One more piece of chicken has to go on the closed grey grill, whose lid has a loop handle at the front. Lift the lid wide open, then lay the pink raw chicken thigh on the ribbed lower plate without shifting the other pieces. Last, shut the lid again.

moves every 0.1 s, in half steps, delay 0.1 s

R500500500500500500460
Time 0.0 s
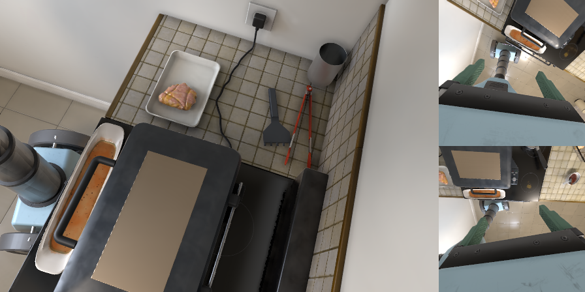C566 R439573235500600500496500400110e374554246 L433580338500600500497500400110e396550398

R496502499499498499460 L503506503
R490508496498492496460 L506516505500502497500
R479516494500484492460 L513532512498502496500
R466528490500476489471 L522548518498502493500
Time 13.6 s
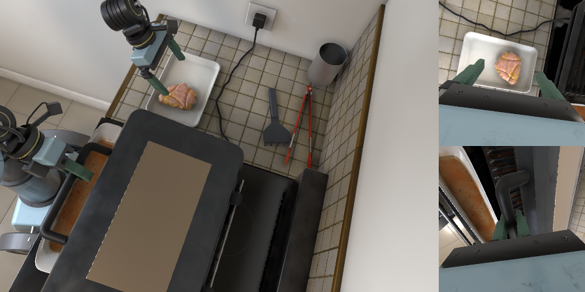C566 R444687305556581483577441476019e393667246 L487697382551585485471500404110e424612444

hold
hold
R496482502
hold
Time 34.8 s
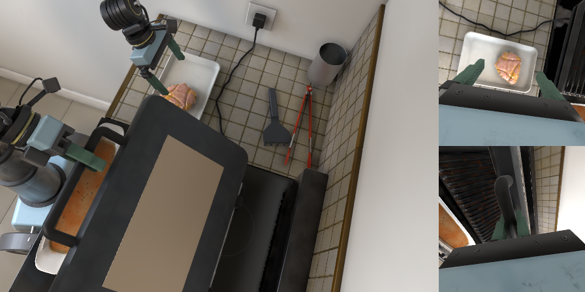C566 R460657300573565478562424481019e404654247 L487697382551585485471500404110e424612444

hold
R503496497497500497500
R513484495497500494500
R517480494497502494500
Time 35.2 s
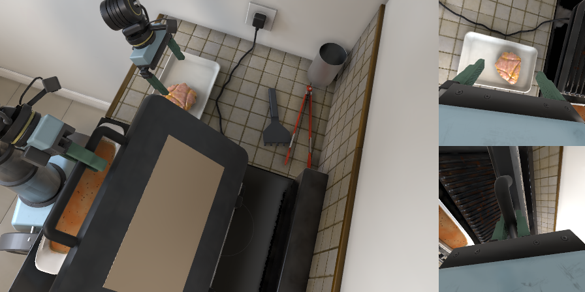C566 R461655300574564478561423481019e405653246 L487697382551585485471500404110e424612444

R514484494
R507492496497500497500
R501500499
hold
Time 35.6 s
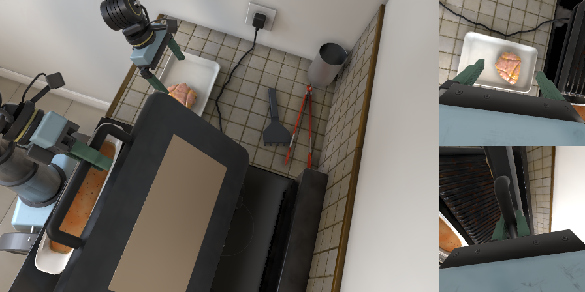C566 R464651299575562477559422481019e406651247 L487697382551585485471500404110e424612444

hold
hold
hold
R497506500
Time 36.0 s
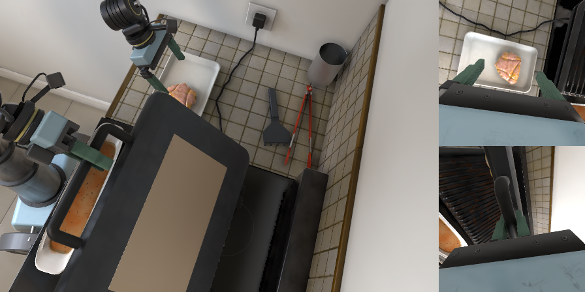C566 R464651299575562477559422481019e406650247 L487697382551585485471500404110e424612444

R497506500499500499500
hold
hold
hold
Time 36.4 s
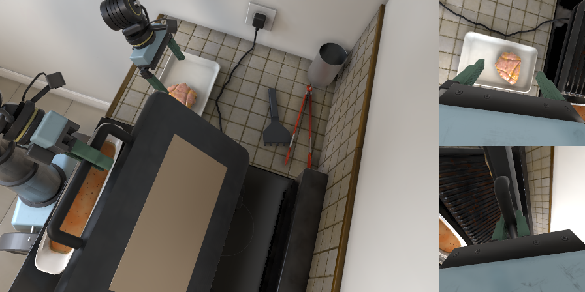C566 R464650298575562477559421481019e406650247 L487697382551585485471500404110e424612444

R497508500
hold
hold
R497506500
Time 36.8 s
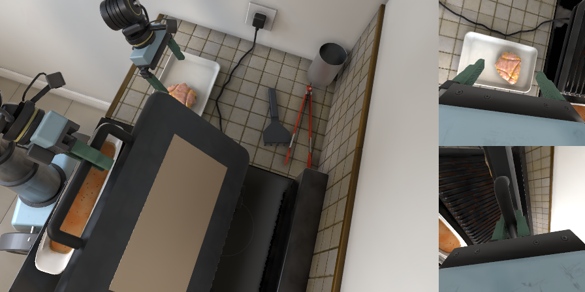C566 R465650298575562477559421481019e406650247 L487697382551585485471500404110e424612444

R499506499
hold
hold
R506496497497500497500
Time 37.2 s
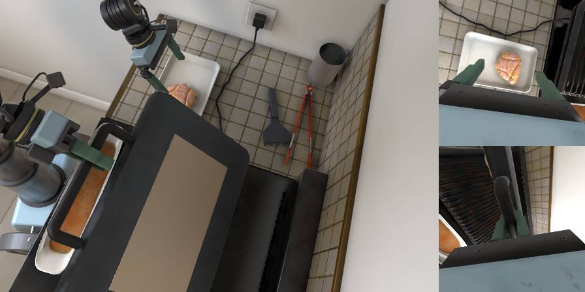C566 R465650298575562477559421481019e407650246 L487697382551585485471500404110e424612444

R514486494497500494500
R517484494497500494500
R514488494
R510494495497502497500
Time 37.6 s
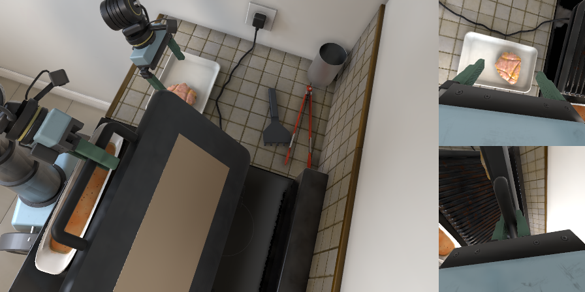C566 R468646297577560477557420482019e408648246 L487697382551585485471500404110e424612444

R503500497
hold
R497508500499500499500
hold
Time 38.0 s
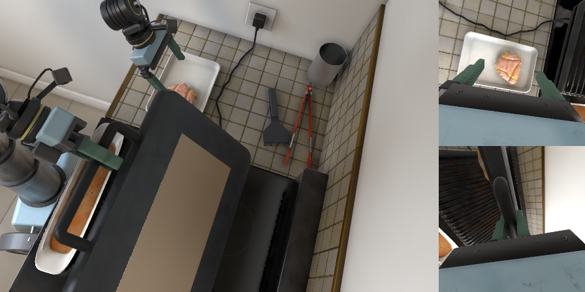C566 R470644297577559476556419482019e408647247 L487697382551585485471500404110e424612444

hold
hold
R497508500
hold
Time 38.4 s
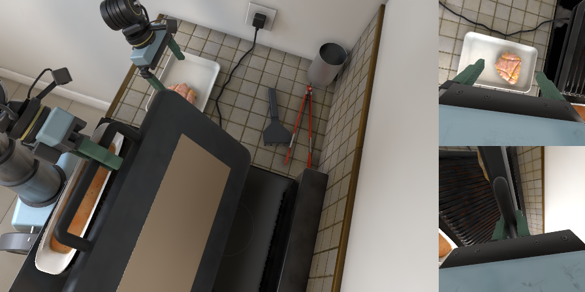C566 R470644297577559476556419482019e408647247 L487697382551585485471500404110e424612444

hold
hold
R497508500
hold
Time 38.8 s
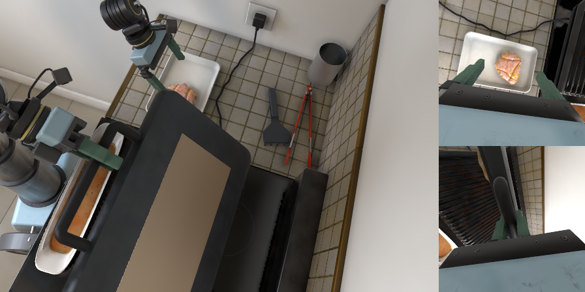C566 R470644297577559476556419482019e408647247 L487697382551585485471500404110e424612444

R497508500
R497508500
hold
hold
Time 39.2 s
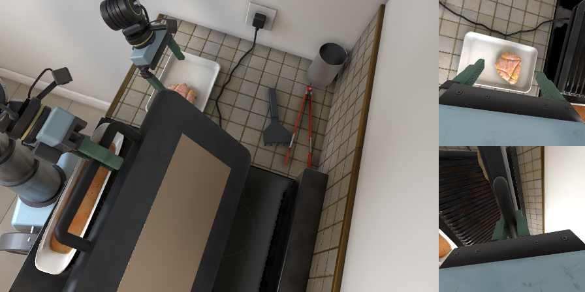C566 R470644297577559476556419482019e408647247 L487697382551585485471500404110e424612444

R497508500
R497506500
hold
R497508500
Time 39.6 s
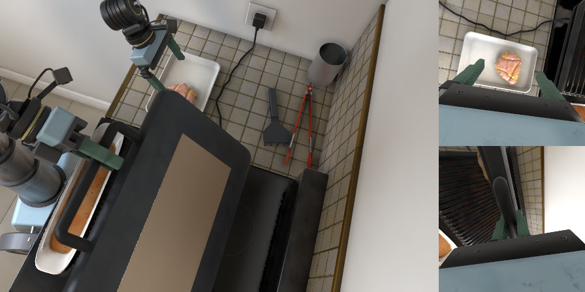C566 R470644297577559476556419482019e408647247 L487697382551585485471500404110e424612444

hold
hold
R506498497497500497500
R515490495497500494500
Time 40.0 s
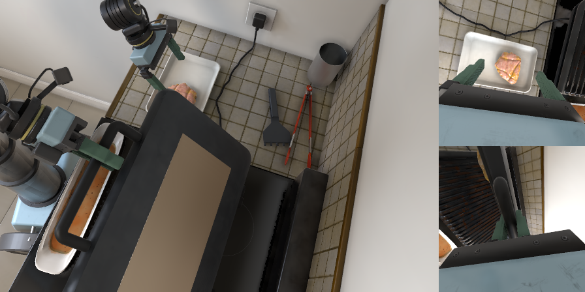C566 R470644297577559476556419482019e408647247 L487697382551585485471500404110e424612444

R520486494497500494500
R517490494
R510496495497500497500
R501502499e498498496
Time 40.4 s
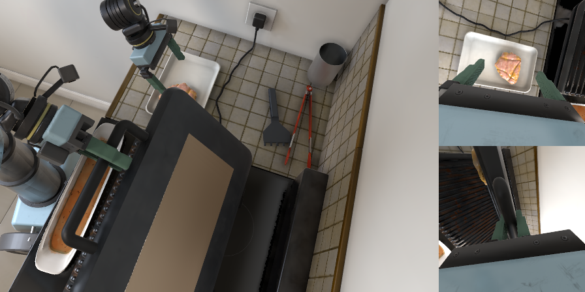C566 R475639295579557476554418483019e410644247 L487697382551585485471500404110e424612444

Re497500494
hold
hold
R497508500
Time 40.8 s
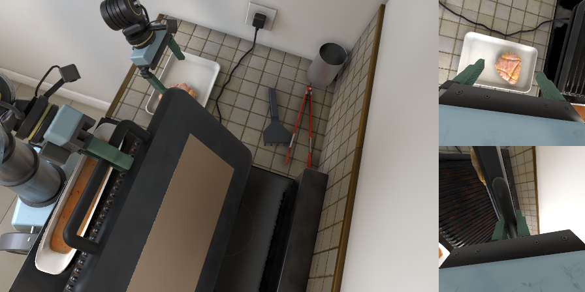C566 R475639295579556476553417483019e410644246 L487697382551585485471500404110e424612444

hold
R497508500
hold
hold
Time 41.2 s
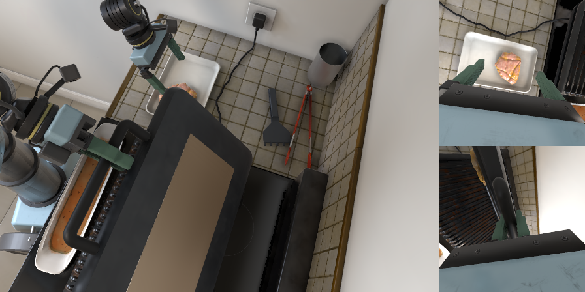C566 R476639295579556476553417483019e410643246 L487697382551585485471500404110e424612444

R497508500
R497508500499500499500
hold
R497508500
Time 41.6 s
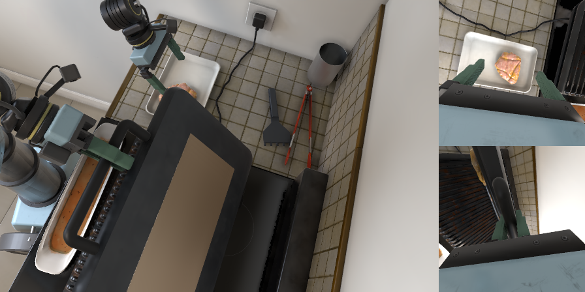C566 R476639295579556476553417483019e410643246 L487697382551585485471500404110e424612444

hold
hold
R497508500
hold
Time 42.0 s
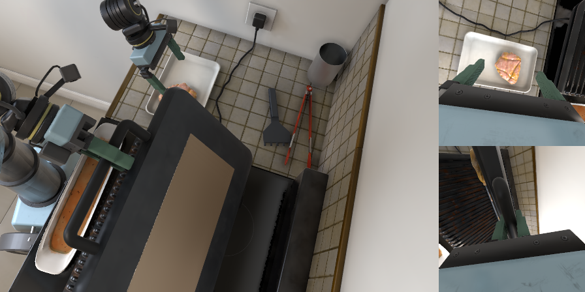C566 R476639295579556476553417483019e410643246 L487697382551585485471500404110e424612444

hold
R500506500
hold
hold
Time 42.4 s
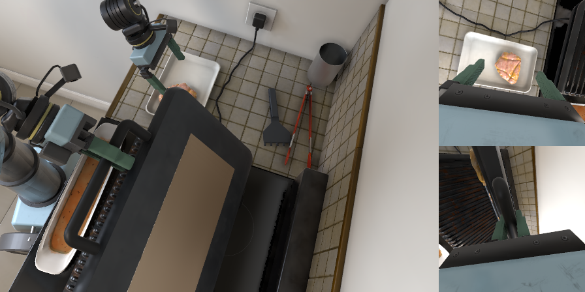C566 R476638295579556476553417483019e410643246 L487697382551585485471500404110e424612444

hold
hold
R499508499
R508500497497500497500
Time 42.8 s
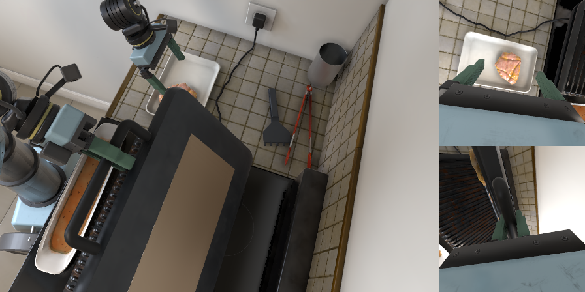C566 R476638295580556476553417483019e410643246 L487697382551585485471500404110e424612444

R517492494497502494500
R520490494497500494500
R520490494497500494500
R513496495
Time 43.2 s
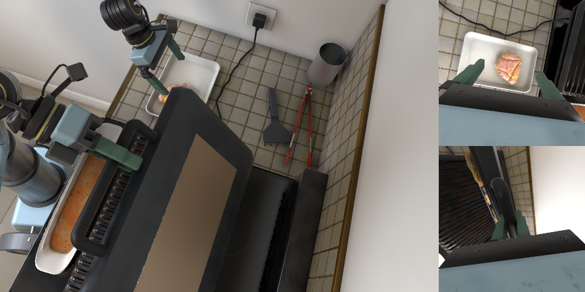C566 R480635294581553475551415484019e411642246 L487697382551585485471500404110e424612444

R504502498
hold
hold
R497508500
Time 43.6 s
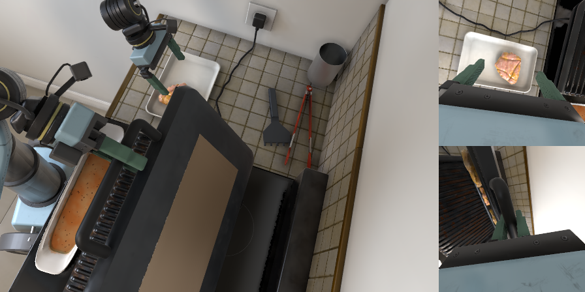C566 R482634293581552475550415484019e411641246 L487697382551585485471500404110e424612444

hold
hold
R500506500
hold
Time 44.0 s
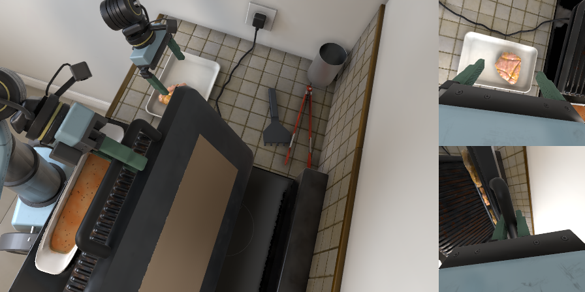C566 R482634293581552475550415484019e411641246 L487697382551585485471500404110e424612444

hold
hold
hold
R500506500
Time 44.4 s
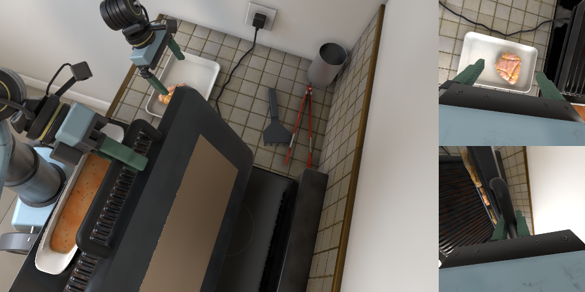C566 R482633293581553475550415484019e411641247 L487697382551585485471500404110e424612444

hold
hold
hold
R500506500
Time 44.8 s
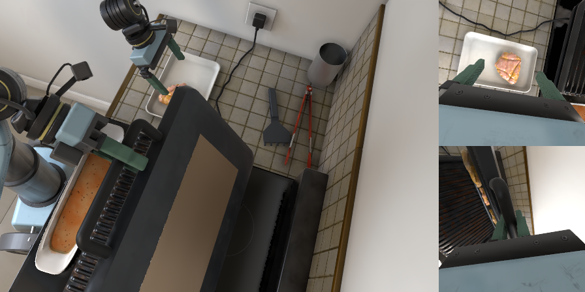C566 R482633293581553475550415484019e411641247 L487697382551585485471500404110e424612444

R500504500
R500504500497500497500
hold
hold
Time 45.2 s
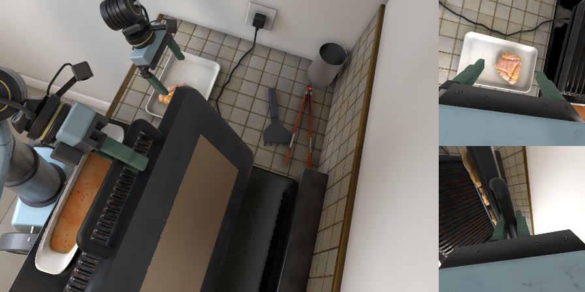C566 R482633293581552475550415484019e411640247 L487697382551585485471500404110e424612444

hold
R500504500
hold
hold
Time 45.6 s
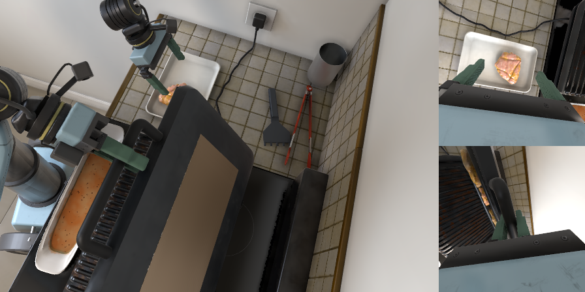C566 R482633293581552475550415484019e411640247 L487697382551585485471500404110e424612444

hold
R500504500
hold
R500504500
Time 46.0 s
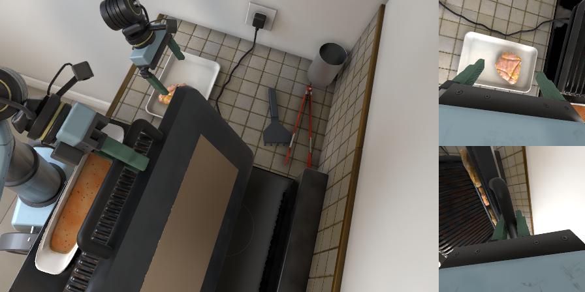C566 R483633293581552475550415484019e411640247 L487697382551585485471500404110e424612444

hold
hold
R510496498498500496500
R520488494497500494500
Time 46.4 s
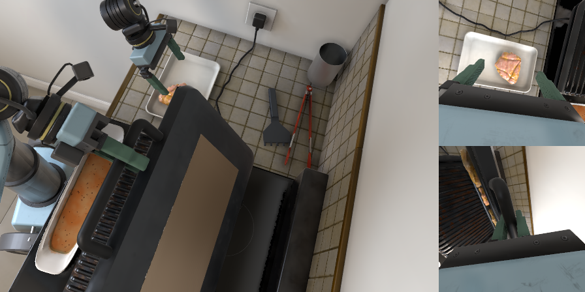C566 R483633293582552475550415484019e411640247 L487697382551585485471500404110e424612444

R524486492497500494500
R522488494497500494500
R514494497
hold
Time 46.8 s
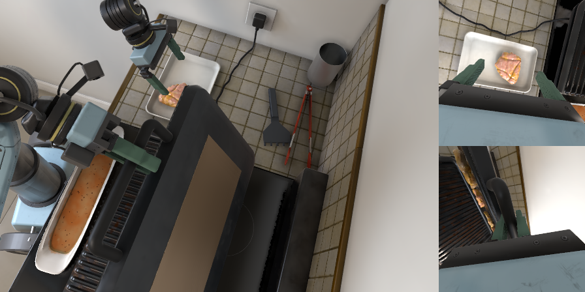C566 R488629291583550474548413485019e412638247 L487697382551585485471500404110e424612444

R500502500
hold
hold
hold
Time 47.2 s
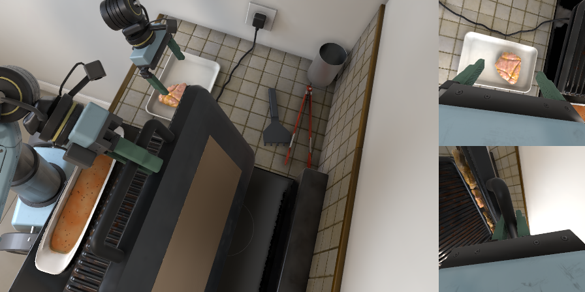C566 R488629291583550474548413485019e412638247 L487697382551585485471500404110e424612444

R500502500
hold
hold
hold
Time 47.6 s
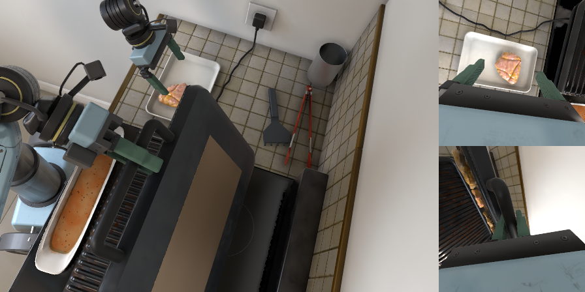C566 R488629291583550474548413485019e412638247 L487697382551585485471500404110e424612444

R501500501498500496500
hold
hold
hold
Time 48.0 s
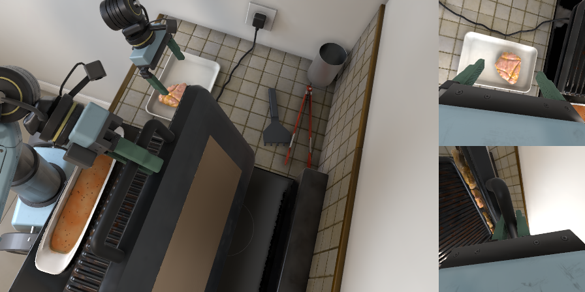C566 R489629291583549474547413485019e413638247 L487697382551585485471500404110e424612444

R501500501
R503500500
hold
hold
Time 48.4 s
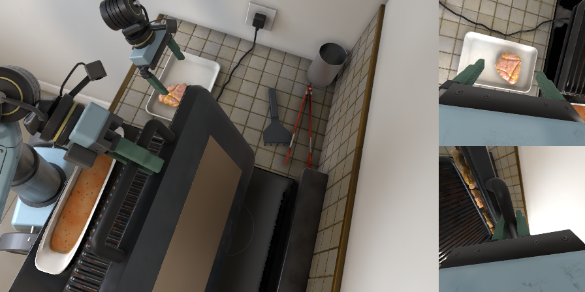C566 R489629291583549474547413485019e413638247 L487697382551585485471500404110e424612444

R500500500
hold
hold
R503498500
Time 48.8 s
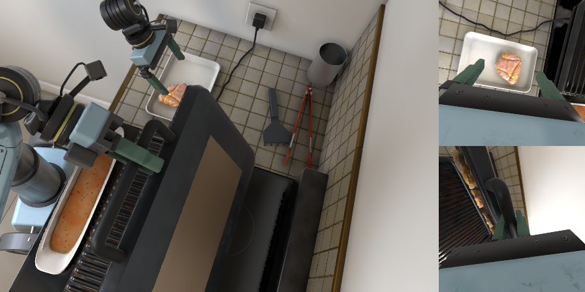C566 R489629291583549474547413485019e413638247 L487697382551585485471500404110e424612444

hold
hold
hold
R511492497497500494500
